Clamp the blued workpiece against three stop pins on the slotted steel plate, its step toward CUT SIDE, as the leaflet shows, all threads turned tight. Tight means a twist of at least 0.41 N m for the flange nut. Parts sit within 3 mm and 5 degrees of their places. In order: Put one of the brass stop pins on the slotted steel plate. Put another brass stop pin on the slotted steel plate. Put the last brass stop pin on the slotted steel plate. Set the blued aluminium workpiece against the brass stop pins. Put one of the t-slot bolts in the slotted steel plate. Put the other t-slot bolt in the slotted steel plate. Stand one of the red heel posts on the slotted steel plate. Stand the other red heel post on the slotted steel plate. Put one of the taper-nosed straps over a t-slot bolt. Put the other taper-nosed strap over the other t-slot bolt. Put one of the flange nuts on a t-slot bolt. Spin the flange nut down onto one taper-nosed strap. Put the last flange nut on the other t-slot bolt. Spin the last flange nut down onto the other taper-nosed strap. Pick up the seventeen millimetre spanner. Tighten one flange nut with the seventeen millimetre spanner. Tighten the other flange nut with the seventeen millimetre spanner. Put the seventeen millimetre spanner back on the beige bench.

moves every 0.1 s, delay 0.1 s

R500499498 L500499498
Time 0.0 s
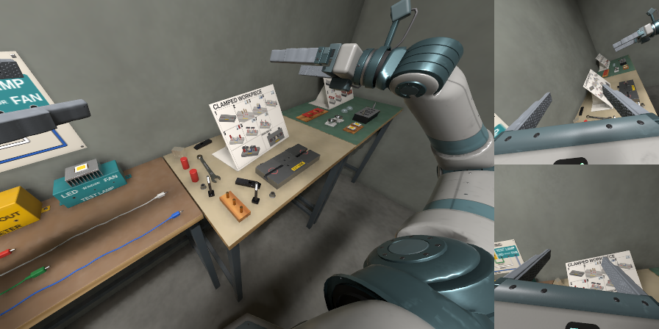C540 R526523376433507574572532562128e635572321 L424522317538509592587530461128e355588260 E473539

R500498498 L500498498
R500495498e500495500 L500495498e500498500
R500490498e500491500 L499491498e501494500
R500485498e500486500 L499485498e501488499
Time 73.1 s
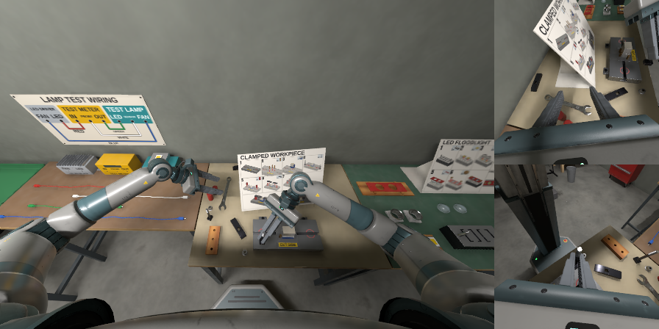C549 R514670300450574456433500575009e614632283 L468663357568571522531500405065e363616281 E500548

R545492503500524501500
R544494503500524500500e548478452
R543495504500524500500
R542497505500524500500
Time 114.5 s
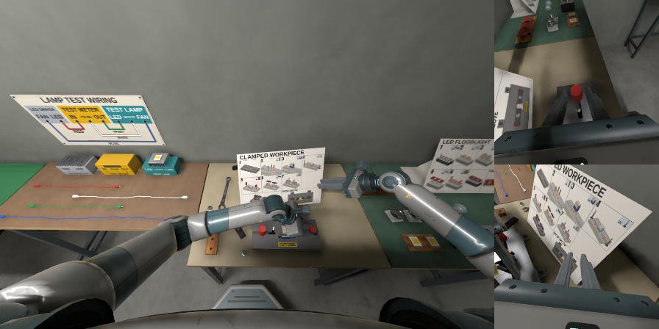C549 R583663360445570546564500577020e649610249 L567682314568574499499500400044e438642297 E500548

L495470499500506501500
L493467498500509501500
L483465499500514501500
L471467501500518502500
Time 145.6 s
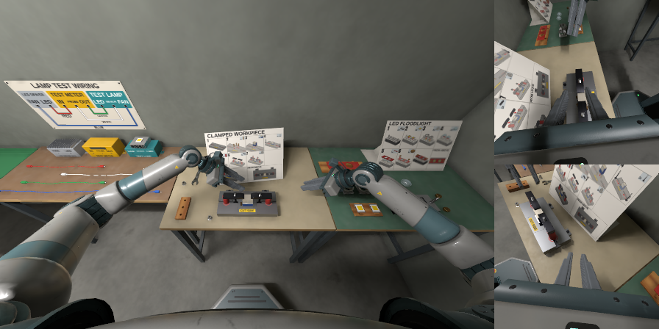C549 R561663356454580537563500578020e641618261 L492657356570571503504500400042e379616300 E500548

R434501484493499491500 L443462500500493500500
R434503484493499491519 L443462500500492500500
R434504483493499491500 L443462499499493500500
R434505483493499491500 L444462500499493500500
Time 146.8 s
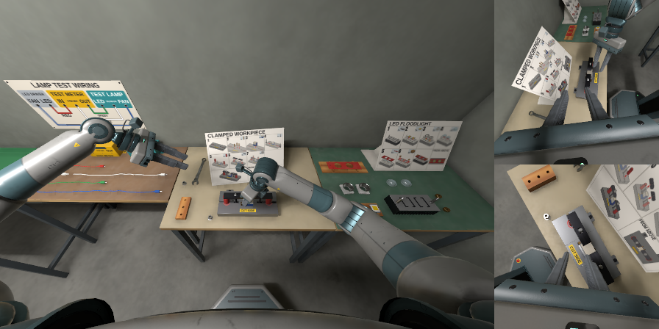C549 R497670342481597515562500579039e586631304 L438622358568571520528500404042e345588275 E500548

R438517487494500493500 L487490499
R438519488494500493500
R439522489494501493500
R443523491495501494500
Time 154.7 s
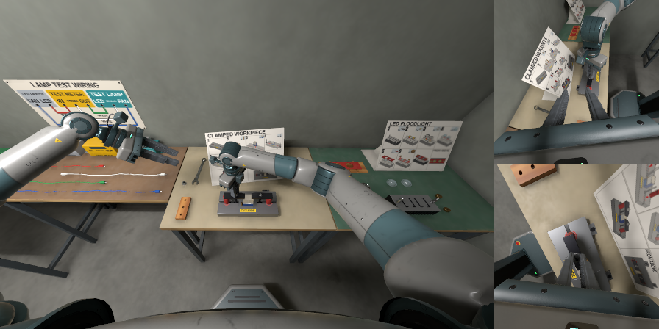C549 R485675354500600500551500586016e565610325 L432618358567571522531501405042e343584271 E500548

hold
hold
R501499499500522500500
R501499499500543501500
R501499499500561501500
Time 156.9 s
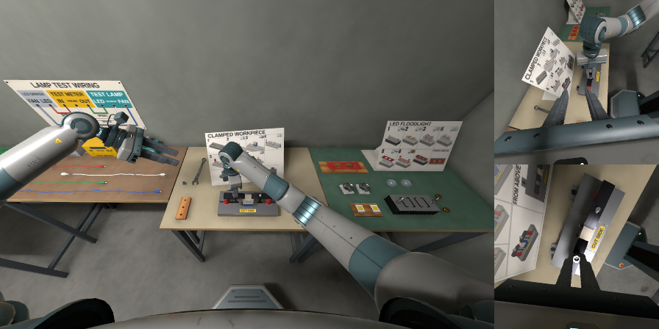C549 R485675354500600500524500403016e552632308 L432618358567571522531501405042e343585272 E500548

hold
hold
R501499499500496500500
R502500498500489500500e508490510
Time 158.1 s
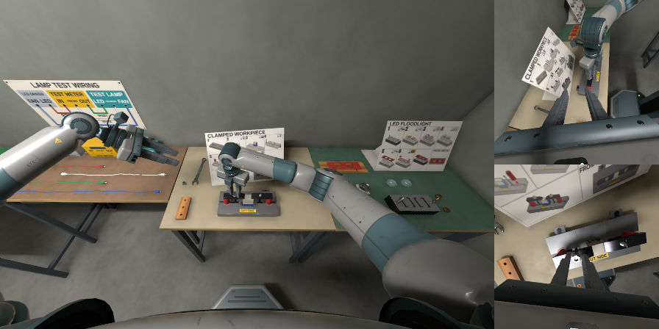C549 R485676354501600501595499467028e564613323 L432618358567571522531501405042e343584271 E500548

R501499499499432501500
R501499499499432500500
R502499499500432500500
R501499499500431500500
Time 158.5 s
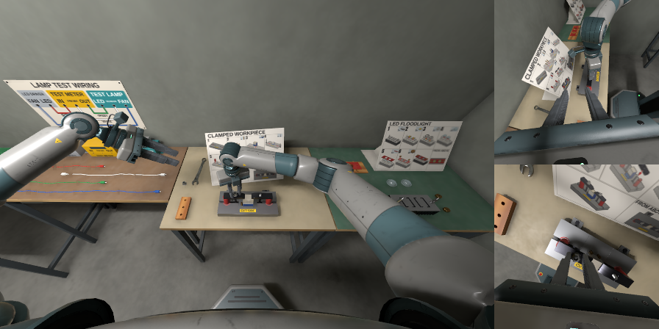C549 R485676354500600500590500544028e566605327 L432618358567571522531501405042e343584271 E500548

R501498499499431500500
R501498499499431500500
R501499499499431500500
R501499499500431500500
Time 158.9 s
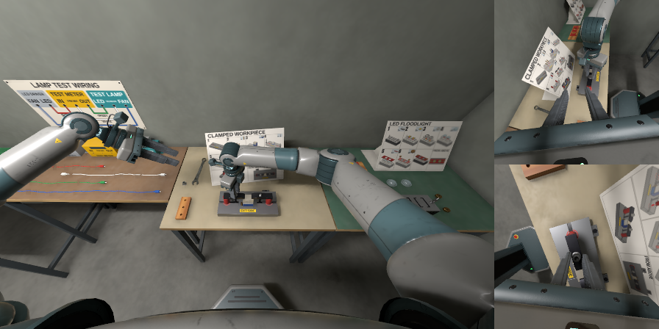C549 R485676354500600500533500594028e566599330 L432618358567571522531501405042e343584271 E500548

R501499499500432500500
R501498499500432500500
R501499499499432500500
R501499499499431500500
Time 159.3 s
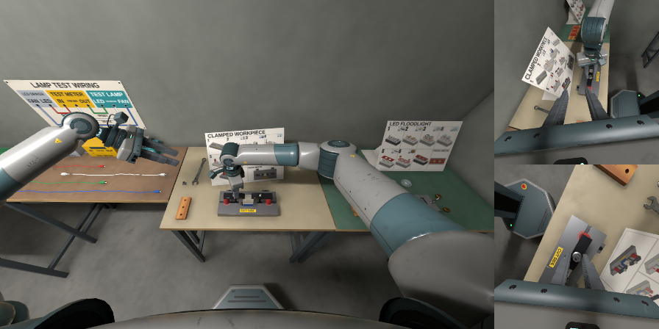C549 R485676354500600501457500590028e566593333 L432618358567571522531501405042e343584271 E500548

R502499499499431500500
R501498499500431500500
R501499499500431500500
R501499499500431500500
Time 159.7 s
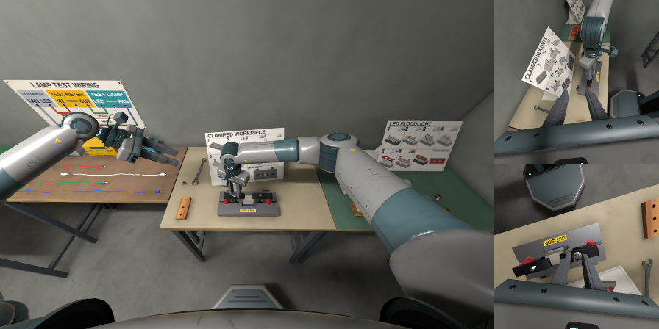C549 R485676354500600500406500533028e566588334 L432618358567571522531501405042e343584271 E500548

R501499498500431500500
R501499499500432500500
R501499499500443500500
R501499499500464500500
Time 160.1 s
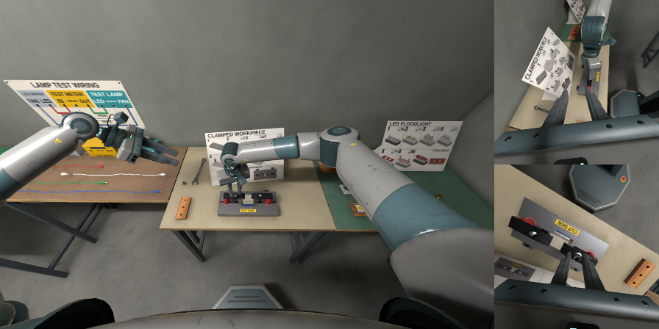C549 R485676354500600500410500457028e565583336 L432618358567571522531501405042e343584271 E500548

hold
hold
hold
hold
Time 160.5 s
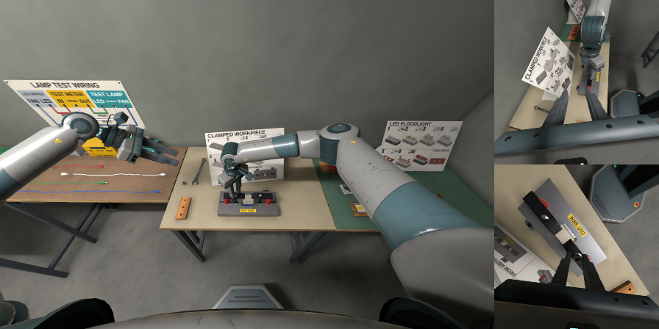C549 R485676354500600500428500431028e564582336 L432618358567571522531501405042e343584271 E500548

R501499498500500500472
hold
hold
R501499499
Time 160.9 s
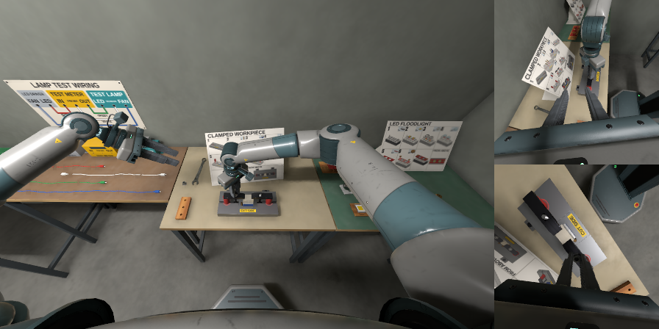C549 R485676354500600500428500431016e564582336 L432618358567571522531501405042e343584271 E500548

R501499499500512500500
R501499499500533500500
R501499499500552500500
R501499499500563500500
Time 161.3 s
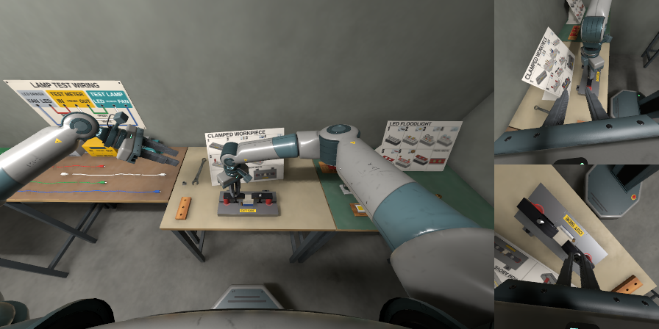C549 R485676354500600500415500447016e564582336 L432618358567571522531501405042e343584271 E500548

R501499499500567500500
R502499499501569500500
R502499499501570500500e502517495
R502499500501570500500
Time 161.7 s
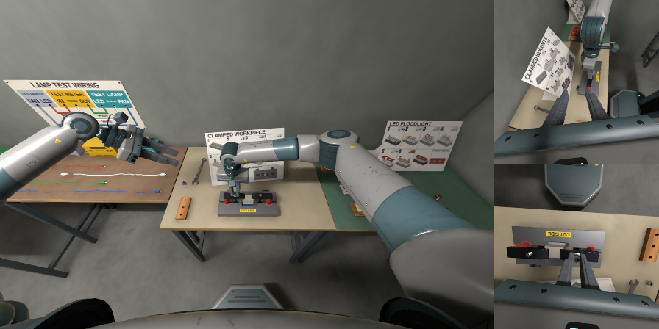C549 R485676353500600500402500519016e565586335 L432618358567571522531501405042e343584271 E500548

R501499500501569500500
R501499500501569500500
R501499500501569500500
R501499499501569500500
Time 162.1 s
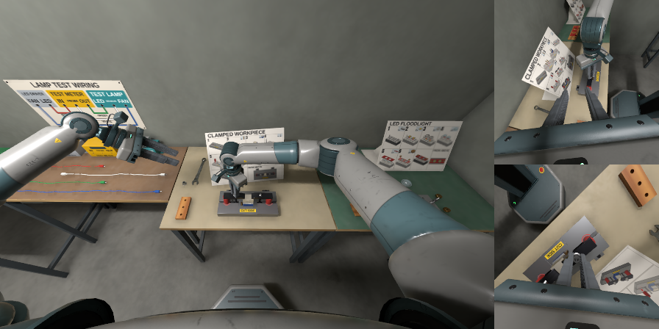C549 R485675354500600499445501583016e566591333 L432618358567571522531501405042e343584271 E500548

R501499499501569500500
R501499499501570500500
R502499499501570500500
R502499499501570500500
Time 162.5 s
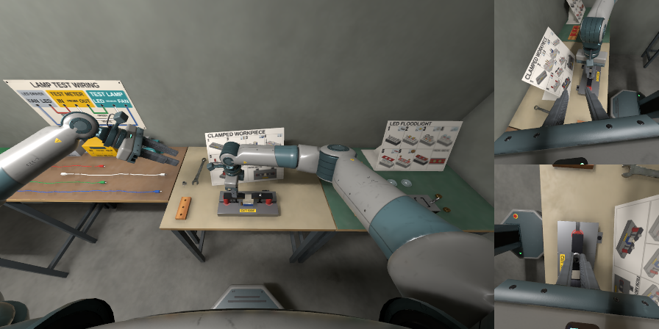C549 R485675354500600499521501598016e566596331 L432618358567571522531501405042e343584271 E500548

R502499499501569500500
R501499499501569500500
R501499499501569500500e495522489
R501499499501569500500
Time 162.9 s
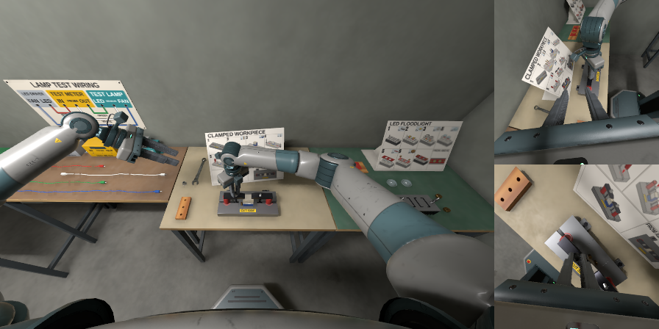C549 R485675354500600500584501554016e567602329 L432618358567571522531501405042e343584271 E500548

R501499499501569500500
R501499499500569500500
R501499499500570500500
R501499499500570500500
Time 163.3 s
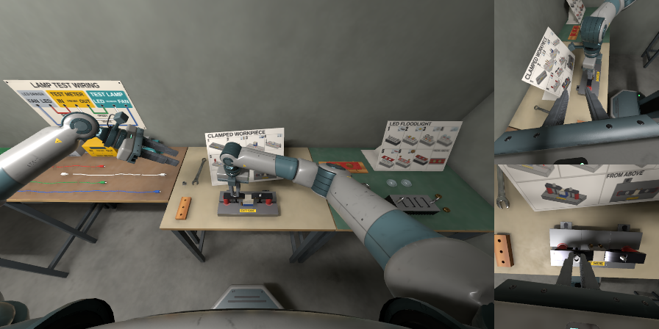C549 R485676354499600500598500479016e565610325 L432618358567571522531501405042e343584271 E500548

R501499499501569499500
R501498499501569499500
R501498499500569499500
R502498499500569500500
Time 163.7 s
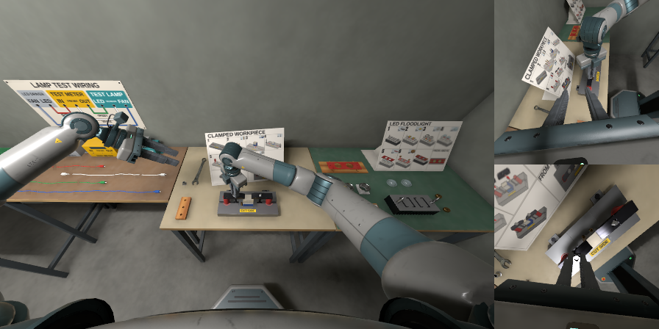C549 R485676354500600500554500416016e563617320 L432618358567571522531500405042e343584271 E500548

R502498499500558500500
R501498498501537500500
hold
R501498499
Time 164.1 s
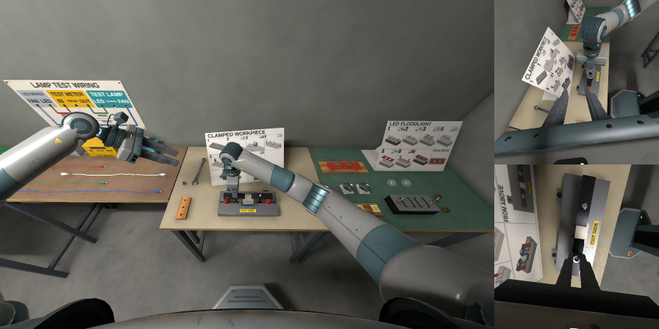C549 R485676354500600500497500400016e560624315 L432618358567571522531500405042e343584271 E500548

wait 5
R501497499
hold
hold
R501497499500500500512
hold
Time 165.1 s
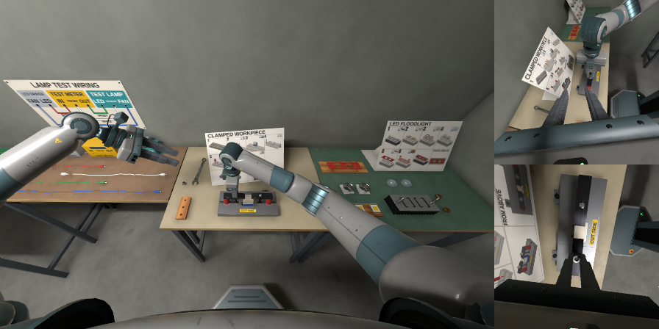C549 R485676354500600500495500400016e559624315 L432618358567571522531500405042e343584271 E500548

hold
hold
R502500499500496500500
R502500499500488500500
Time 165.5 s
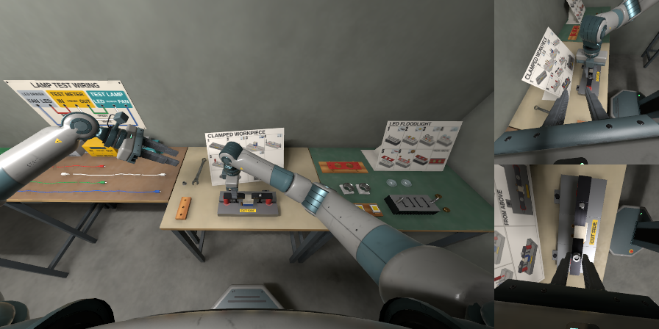C549 R485675354500600500495500400028e559624315 L432618358567571522531501405042e343585272 E500548

R502500499500474500500
R502499499500456500500
R502499499500443500500
R501498499500435500500
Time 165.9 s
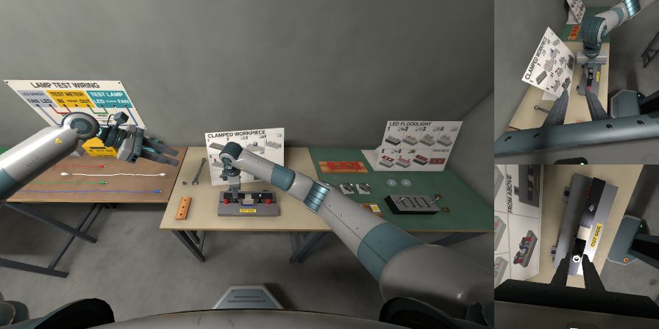C549 R485676354500600500519500402028e561622317 L432618358567571522531501405042e343585271 E500548

R501498499500433500500
R501499499500432500500
R502499499500432500500
R501499499499431500500e504480512
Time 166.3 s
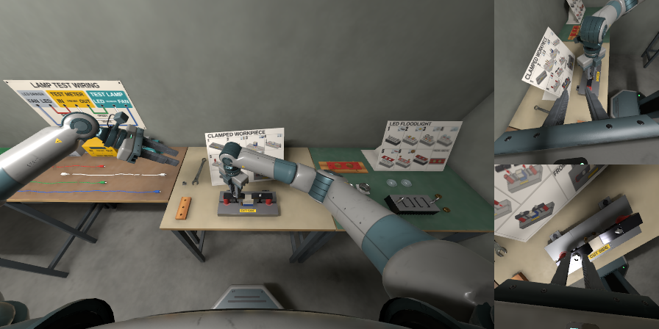C549 R485675354500600500581500441028e564614322 L432618358567571522531501405042e343585271 E500548

R501498499499431500500
R501499498499431500500
R501499499500431500500
R502499499500431500500
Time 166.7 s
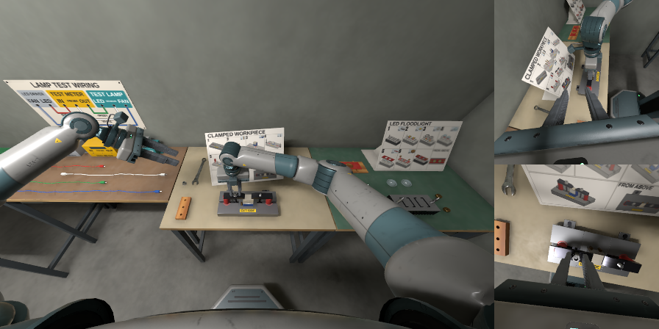C549 R485675354501600500599499516028e566607326 L432618358567571522531501405042e343584271 E500548

R502499499500432500500
R501498499499432500500
R501498499499432500500
R501499499499431500500
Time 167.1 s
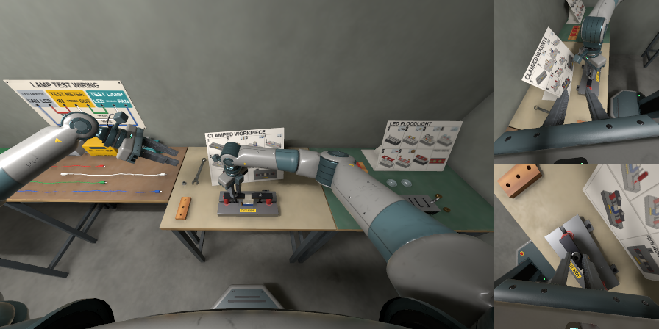C549 R485675354501600501559499581028e567600330 L432618358567571522531501405042e343584271 E500548

R501499499499431500500
R501499499500431500500
R501499499500431500500
R501499499500431500500
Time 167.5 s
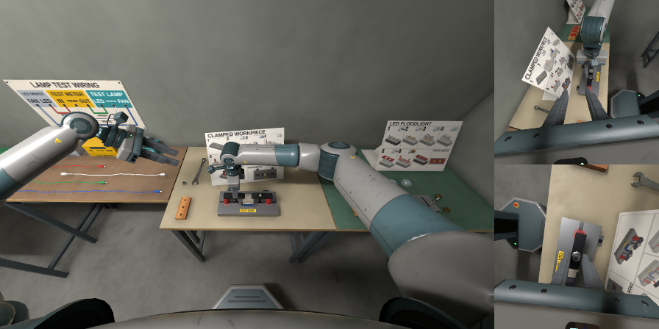C549 R485675354501600500485500599028e566594332 L432618358567571522531501405042e343584271 E500548

R501499498499432500500
R501498498499432500500
R501498499499432500500
R501499499500431500500
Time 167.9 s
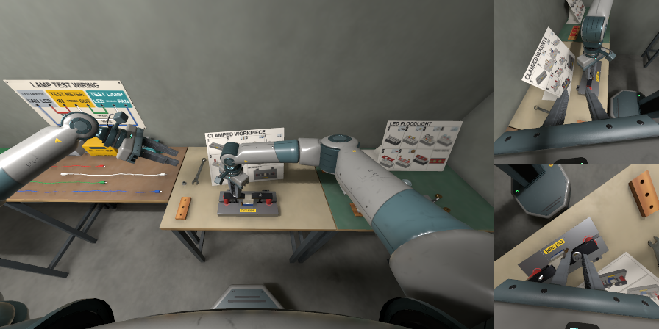C549 R485675354500600500419500559028e566589334 L432618358567571522531501405042e343584271 E500548

R501499499500431500500
R501499499500431500500
R501499499500443500500
R501499499500464500500
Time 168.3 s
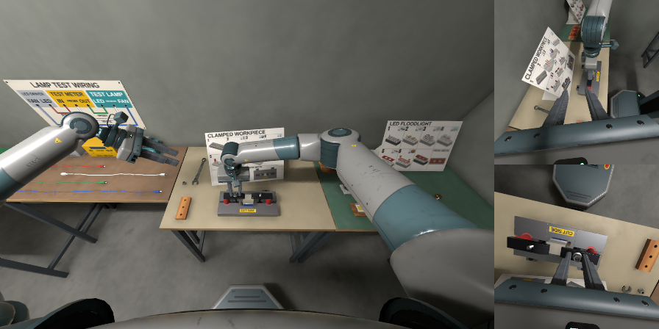C549 R485675354500600500401500485028e565584335 L432618358567571522531501405042e343584271 E500548

hold
hold
hold
hold
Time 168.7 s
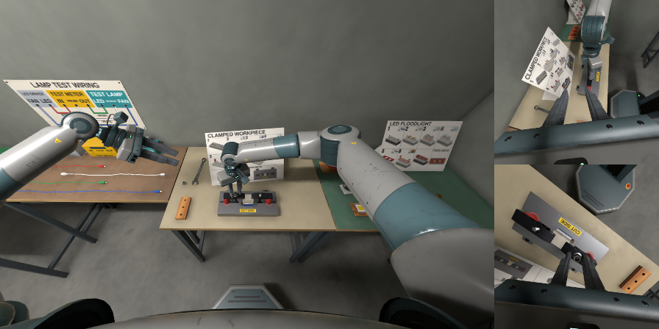C549 R485675354500600500411500455028e565583336 L432618358567571522531501405042e343584271 E500548

R501498499500500500472
hold
hold
hold
R501499499500512500500
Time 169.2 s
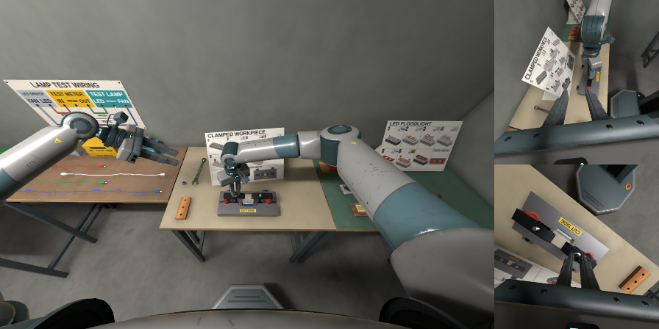C549 R485675354500600500411500455016e565583336 L432618358567571522531501405042e343584271 E500548

R501499499500532500500
R501499499500552500500
R501499499501563500500
R501499499501567500500
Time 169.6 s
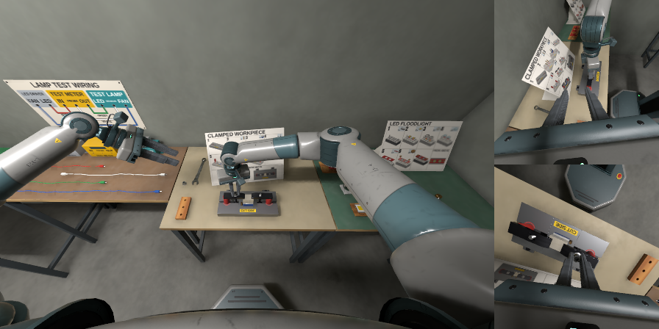C549 R485675354500600500402500481016e565584336 L432618358567571522531501405042e343584271 E500548

R501499499501568500500
R502499499501568500500
R502499499501569501500e502518494
R502499499501569500500
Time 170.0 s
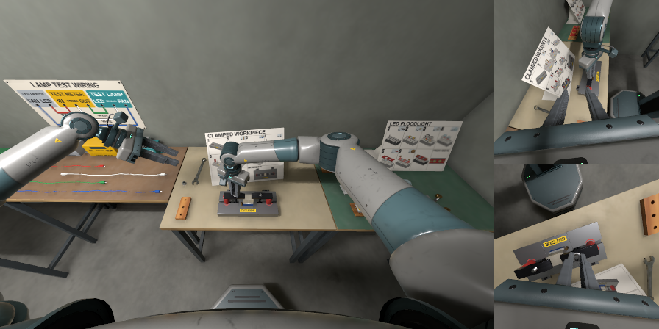C549 R485675354500600500416500555016e566588334 L432618358567571522531501405042e343584271 E500548

R502499500501569500500
R501499500501569500500
R501499499501569500500
R501499499501569500500
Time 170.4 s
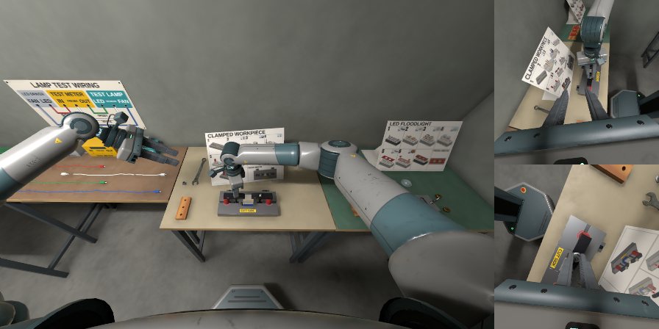C549 R485675354500600500480500598016e567594332 L432618358567571522531501405042e343584271 E500548

R501499499501569500500
R501499499501568500500
R501499499501568500500
R501498499501568500500
